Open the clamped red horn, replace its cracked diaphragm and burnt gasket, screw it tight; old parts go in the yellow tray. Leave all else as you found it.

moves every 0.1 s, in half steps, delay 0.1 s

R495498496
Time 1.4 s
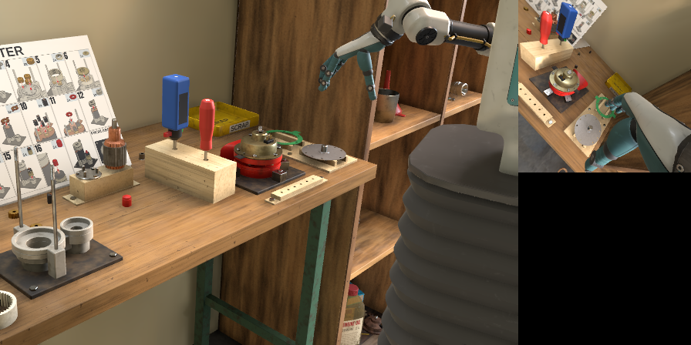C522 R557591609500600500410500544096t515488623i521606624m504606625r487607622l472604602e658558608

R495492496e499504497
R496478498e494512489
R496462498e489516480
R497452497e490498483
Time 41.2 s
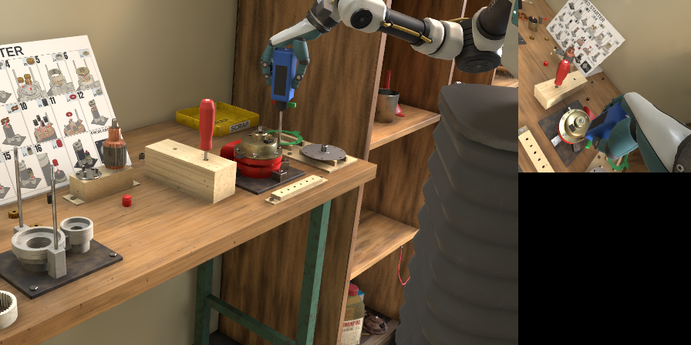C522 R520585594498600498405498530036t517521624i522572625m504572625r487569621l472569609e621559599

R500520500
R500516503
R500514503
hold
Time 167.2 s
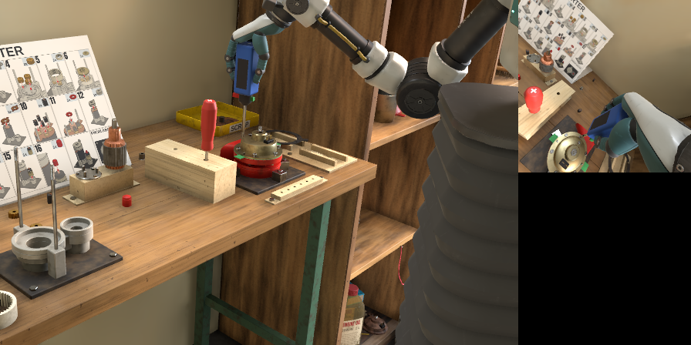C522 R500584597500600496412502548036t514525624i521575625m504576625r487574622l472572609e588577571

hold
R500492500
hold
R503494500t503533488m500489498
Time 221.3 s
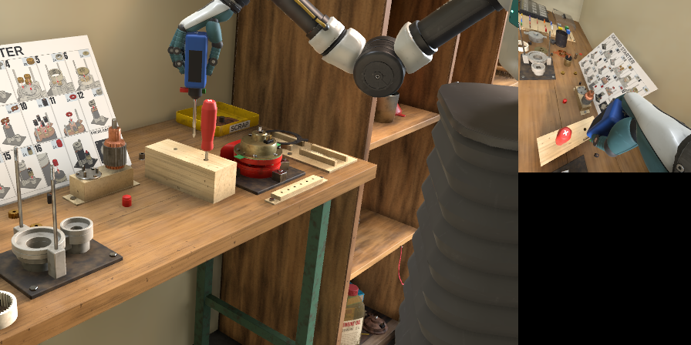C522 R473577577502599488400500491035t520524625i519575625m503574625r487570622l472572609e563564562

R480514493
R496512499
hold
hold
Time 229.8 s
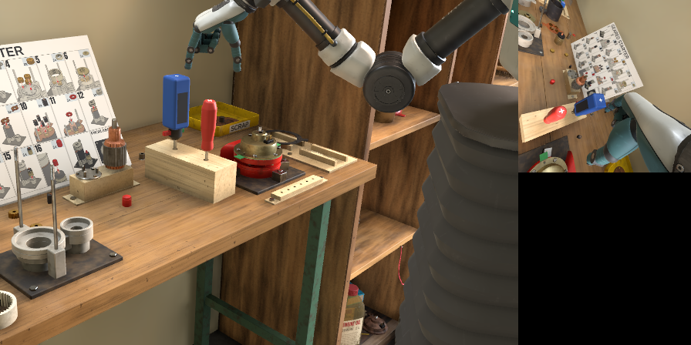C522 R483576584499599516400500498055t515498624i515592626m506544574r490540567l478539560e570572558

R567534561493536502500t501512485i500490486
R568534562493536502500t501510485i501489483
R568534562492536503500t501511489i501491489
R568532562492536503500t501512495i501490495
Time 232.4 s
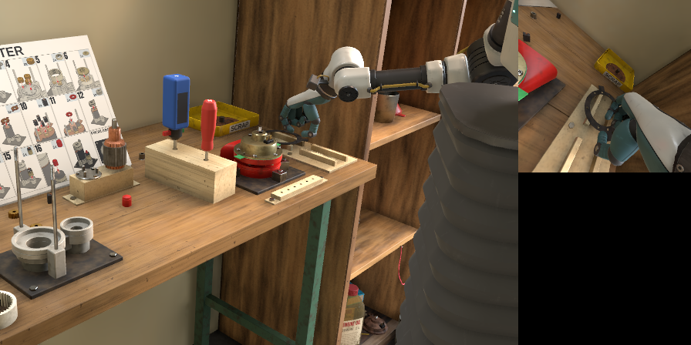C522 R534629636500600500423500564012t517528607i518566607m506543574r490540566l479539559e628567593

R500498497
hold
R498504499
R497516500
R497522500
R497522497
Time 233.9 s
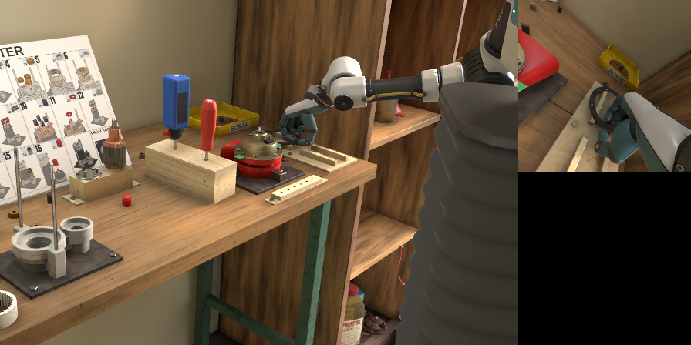C522 R534635636500600500423500564006t517531606i518563608m506543574r490540566l479539559e626571589

Ri500495500
Rt500497500
Rt500496500i500495500
Ri500495500
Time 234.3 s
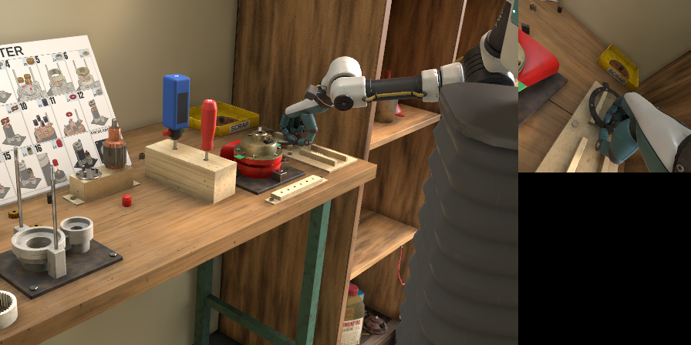C522 R534635636500600500423500564004t517532607i518558608m506543574r490540566l479539559e626571589

Ri500495500
Ri501495500
Rt501503499i501498499m500500499r500500499l500500499
Rm500500497r500500497l500500498
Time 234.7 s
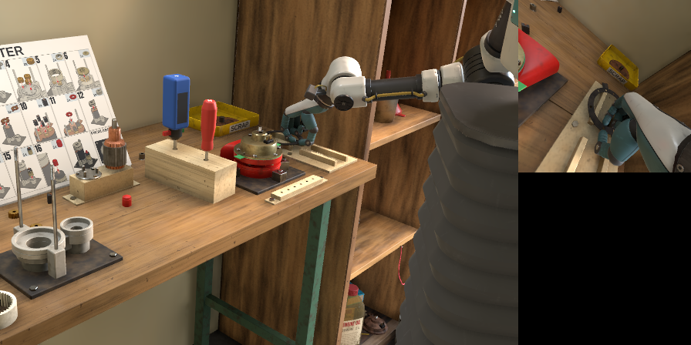C522 R534635636500600500423500564004t517529607i519553609m506543574r490540566l479539559e626571589

Rt500505499i500499499
Rt500503499m500500497r500500497l500500498
Ri500498499m500500497r500501498l500501498
Rt500501499r500501498
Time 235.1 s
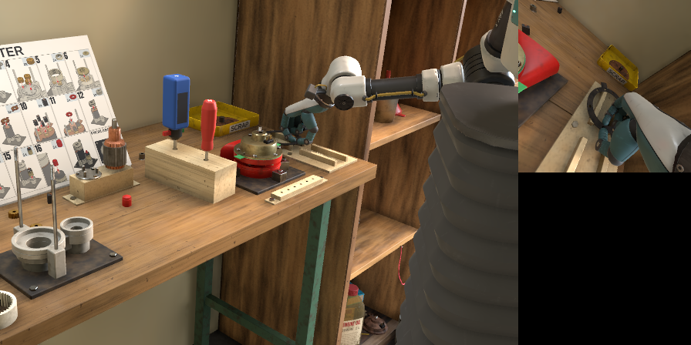C522 R534635636500600500423500564001t518533606i519554608m506544570r490540563l478539557e626570589

hold
R501488498
R501470498
R497450500
R492436501500498500500
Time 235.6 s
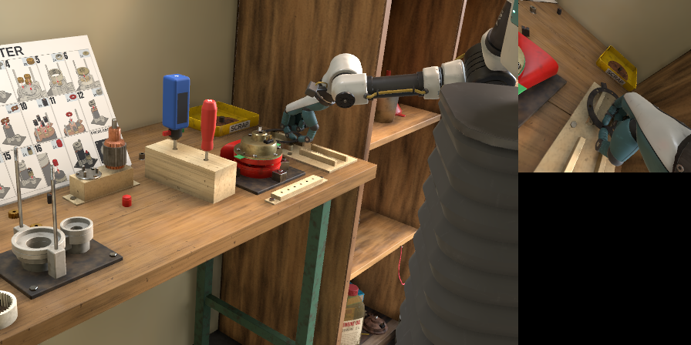C522 R534632636500600500423500564001t518533606i519554608m506543569r490541562l478540556e627569591

R475440510500494500500
R451456526500486500500
R431474540501482498500
R418486548501478498500
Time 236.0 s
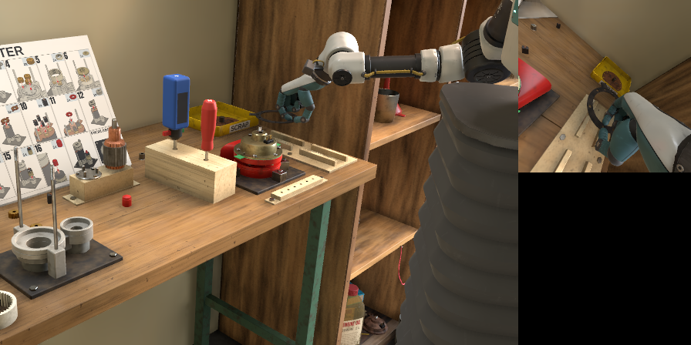C522 R528621639500600500420500560001t518533606i519554608m506543569r490541562l478540556e624564597

R425494541500480500500
R445494527500486500500
R471496512502492501500
R490494505502496501500
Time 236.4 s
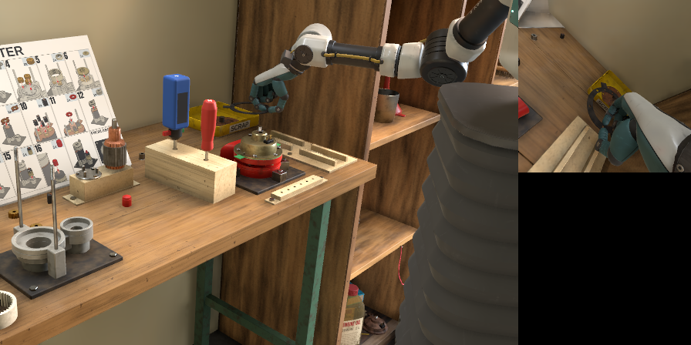C522 R513620648501600499413501549001t518533606i519554608m506543569r490541562l478540556e602565594

hold
hold
hold
hold
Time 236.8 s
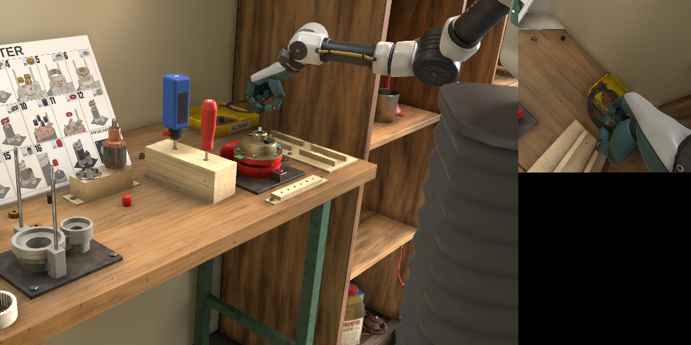C522 R512619649500600500412500547001t518533606i519554608m506543569r490541562l478540556e600565593

hold
R503496497
hold
R503496497
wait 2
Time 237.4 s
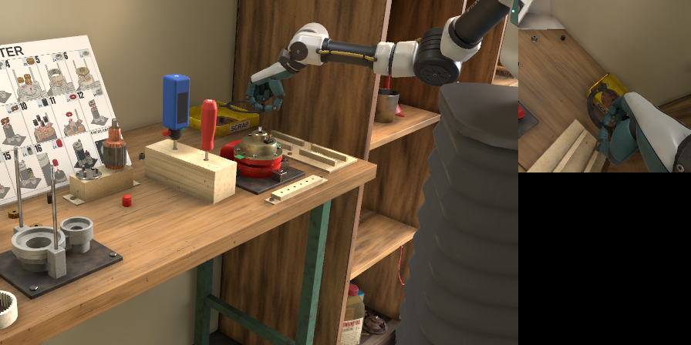C522 R512619649500600500412500547001t518533606i519554608m506543569r490541562l478540556e600565593

hold
B506496500
B516490500
B527484500
B535479500
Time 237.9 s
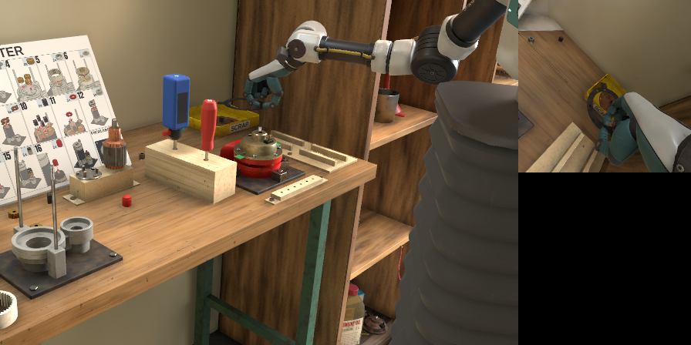C522 R509618651499600500412499547001t518533606i519554608m506543569r490541562l478540556e598565596

B540476500
B540476501
B535478501
B526483500
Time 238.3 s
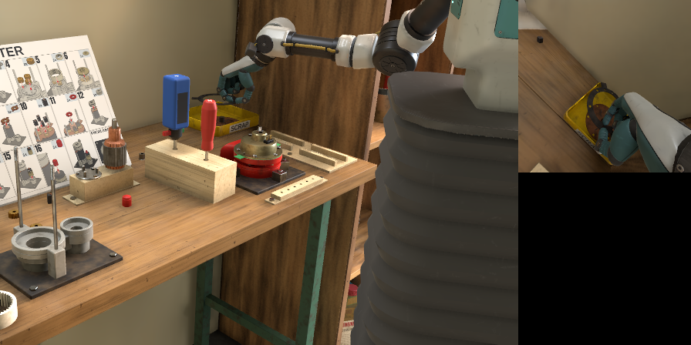C522 R491620665500600499412500547001t518533606i519554608m506543569r490541562l478540556e582565607

B516490500
hold
hold
hold
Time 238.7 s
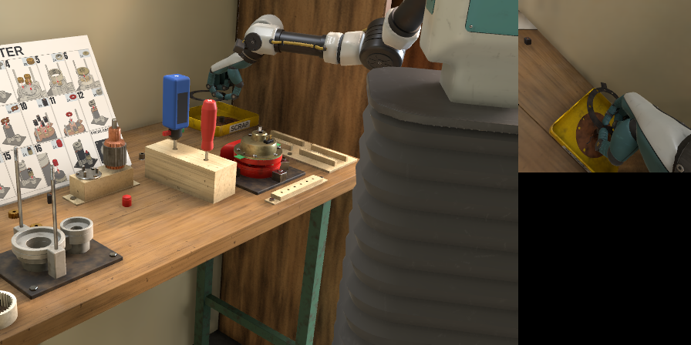C522 R486620669500600500412500547001t518533606i519554608m506543569r490541562l478540556e576565614

hold
hold
hold
hold
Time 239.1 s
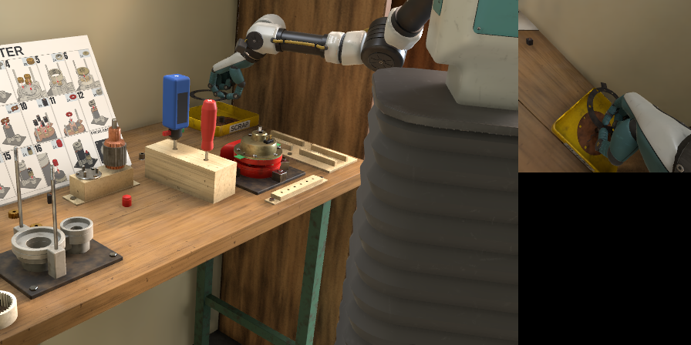C522 R487619668500600500412500547001t518533606i519554608m506543569r490541562l478540556e575565613

hold
hold
hold
R503512500
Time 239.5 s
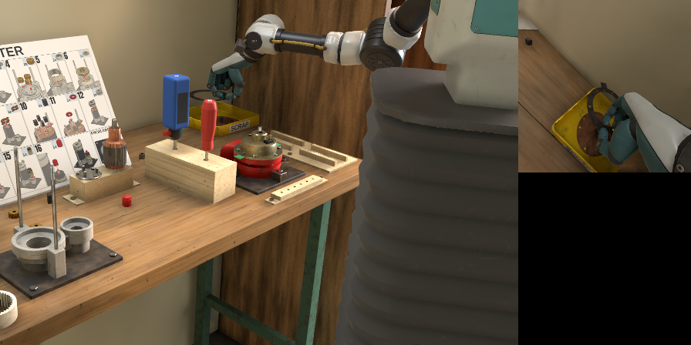C522 R486619669500600500412500547001t518533606i519554608m506543569r490541562l478540556e575565613

R505534504
R505550504
R503556503
R501554498
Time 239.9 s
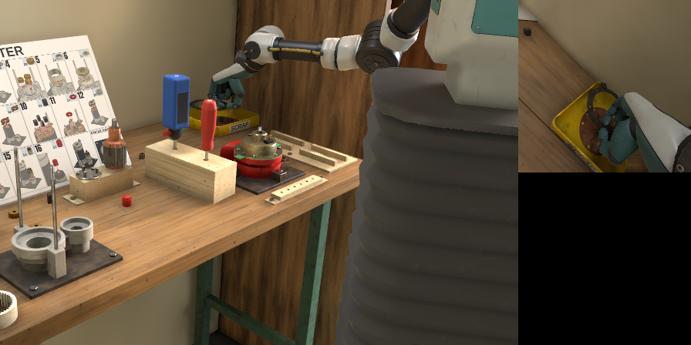C522 R487628670500600500412500547001t518533606i519554608m506543569r490541562l478540556e573566611

R503540497
R503526497
R503516497
R503506497
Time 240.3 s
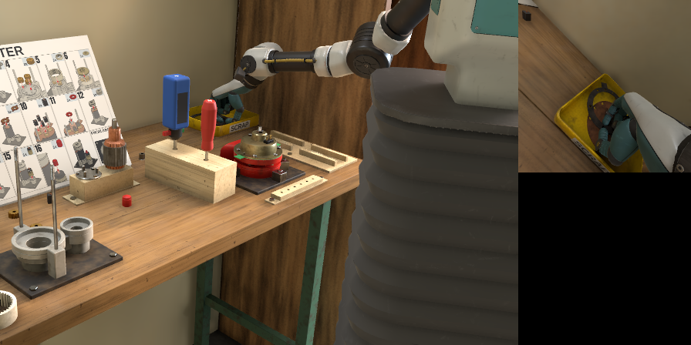C522 R487637670500600500412500547001t518533606i519554608m506543569r490541562l478540556e568567608

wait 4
R501494498
hold
hold
hold
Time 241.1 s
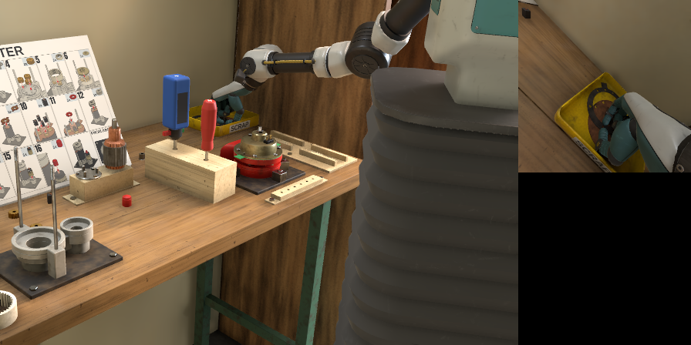C522 R487638670500600500412500547001t518533606i519554608m506543569r490541562l478540556e567567608

Rt499500500i500498499
Rt499500500i500499500
Rt500498500i500502500
Rt501496500i500505500
Rt501493500i499512500m500500501r500500501l500500501
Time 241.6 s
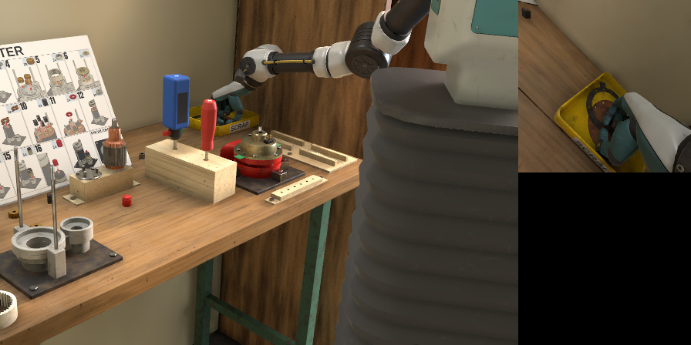C522 R487638670500600500412500547001t517532607i519554608m506543569r490541562l478540556e567567608

Rt500496500i499510500m500500502r500500502l500500502
Rt500501500i499506500m500500504r500499503
Rm500500504r500500502l500500502
Rt500502500r500500502
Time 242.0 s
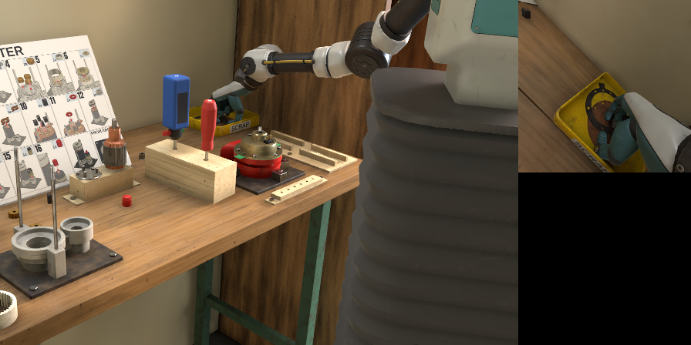C522 R487638670500600500412500547012t518527607i518565608m506543571r490541564l478540557e567567608

hold
R500492497
R500486497l501499501
R503474497
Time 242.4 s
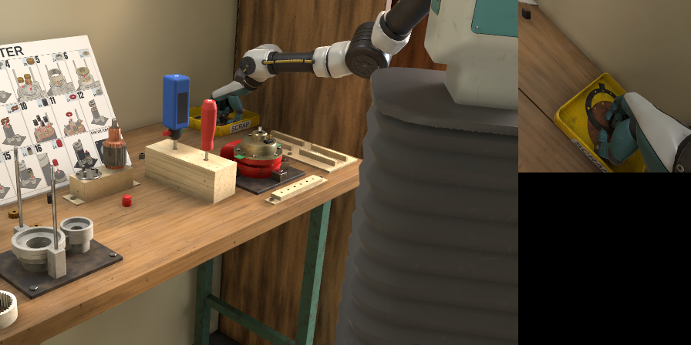C522 R487637670500600500412500547010t518529607i518565608m506543574r490541565l478540559e567567608

R503462497
R503442497
R504422498
R509410492
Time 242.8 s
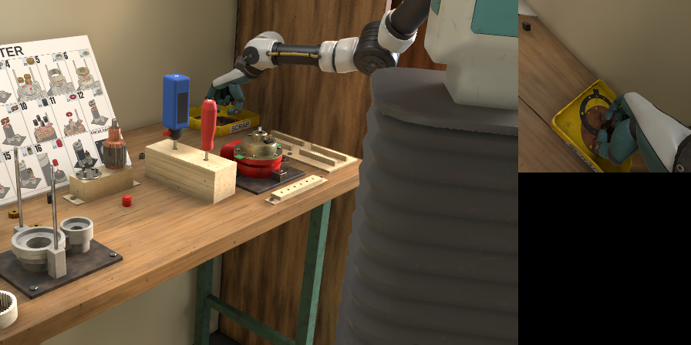C522 R487628670500600500412500547010t518529606i518565608m506543574r490541566l479539560e571567610

R520406483
R531414474
R539428468
R536446468
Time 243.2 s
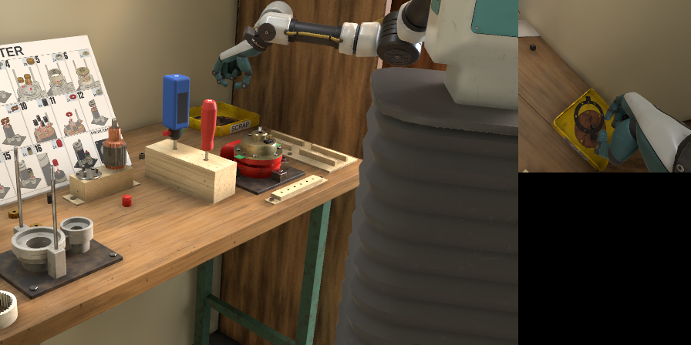C522 R492609666500600501412500547010t518529606i518565608m506543574r490541566l479539560e585561619

R525462474
R514478483
R507490492
hold
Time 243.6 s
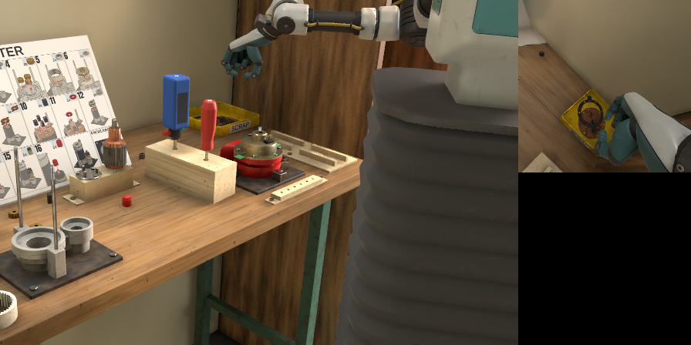C522 R497603662500600500412500547010t518529606i518565608m506543574r490541566l479539560e596552626

hold
R498496499
hold
hold
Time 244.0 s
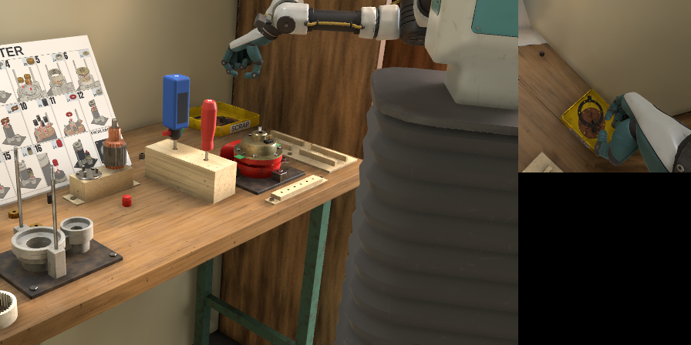C522 R497603662500600500412500547010t518529606i518565608m506543574r490541566l479539560e596552626

hold
hold
hold
hold
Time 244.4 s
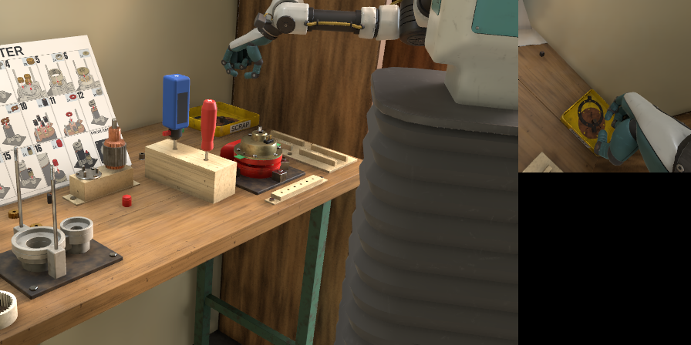C522 R497603662500600500412500547010t518529606i518565608m506543574r490541566l479539560e596552626

hold
hold
hold
hold
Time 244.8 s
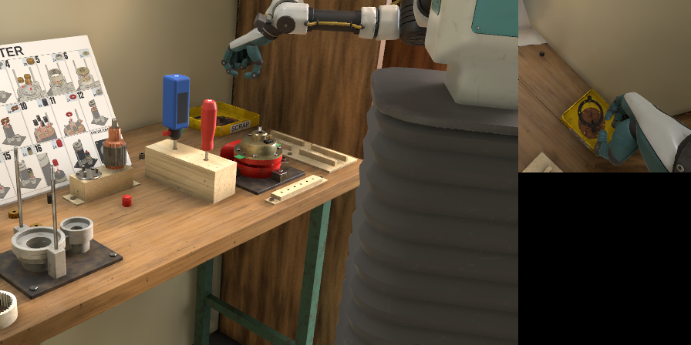C522 R497603662500600500412500547010t518529606i518565608m506543574r490541566l479539560e596552626

done
